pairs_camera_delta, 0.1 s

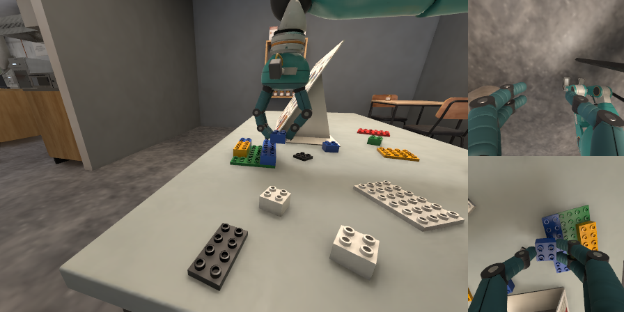R 99 -52 382, 0 94 35, -91 -14 38, 27, tips 0 -22 145, 12 22 147, -12 22 147. L -457 -31 -48, 0 94 35, 91 -15 39, 60, tips 0 39 145, 12 -38 147, -12 -38 147. Base. Camera 150, 0 -94 -35

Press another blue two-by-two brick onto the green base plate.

R: position x=-54 y=+4 z=-8 rotation rx=+0.0 ry=-8.0 rz=-2.9 grip=-14 thumb thumb_x=+0 thumb_y=+9 thumb_z=-3 index index_x=+0 index_y=-7 index_z=-2 middle middle_x=+0 middle_y=-8 middle_z=-2 | L: position x=+0 y=+0 z=+0 rotation rx=+0.0 ry=+0.0 rz=-0.1 thumb thumb_x=+0 thumb_y=+0 thumb_z=+0 index index_x=+0 index_y=-1 index_z=+0 middle middle_x=+0 middle_y=-1 middle_z=+0 | base forward=+0 left=+0 turn_left=+0.0
